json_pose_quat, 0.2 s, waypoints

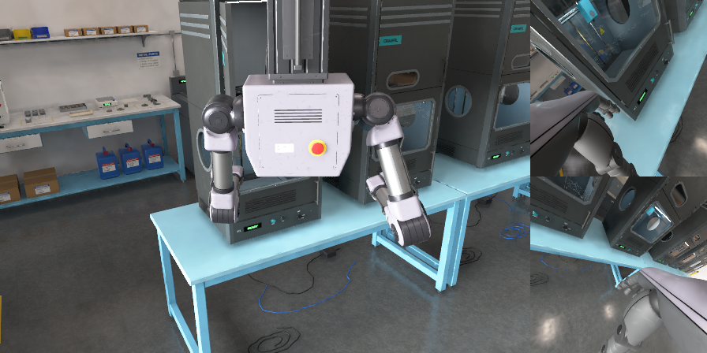R 336 -366 1141, -2 -8 -100, 97 -22 -1, 96, tips 15 -12 123, 26 105 124, 5 106 125, -16 106 122, -40 102 103. L 501 297 1093, -5 0 -100, -100 -7 5, 96, tips 15 12 123, 26 -105 124, 5 -106 125, -16 -106 122, -40 -102 103. Base. Camera -1178 17 1942, 92 6 -39, 6 -100 -3
{"right": {"position": [0.336, -0.366, 1.141], "rotation": [0.025, 0.782, 0.622, -0.035], "gripper": 0.096, "thumb": [0.015, -0.012, 0.123], "index": [0.026, 0.105, 0.124], "middle": [0.005, 0.106, 0.125], "ring": [-0.016, 0.106, 0.122], "little": [-0.040, 0.102, 0.103]}, "left": {"position": [0.501, 0.297, 1.093], "rotation": [0.017, 0.731, -0.682, -0.017], "gripper": 0.096, "thumb": [0.015, 0.012, 0.123], "index": [0.026, -0.105, 0.124], "middle": [0.005, -0.106, 0.125], "ring": [-0.016, -0.106, 0.122], "little": [-0.040, -0.102, 0.103]}, "base": [0.000, 0.000, 0.000]}

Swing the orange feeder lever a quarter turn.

{"right": {"rotation": [0.024, 0.779, 0.625, -0.032]}, "left": {"position": [0.502, 0.298, 1.094], "rotation": [0.014, 0.728, -0.685, -0.016]}, "base": [0.014, -0.013, 0.036]}
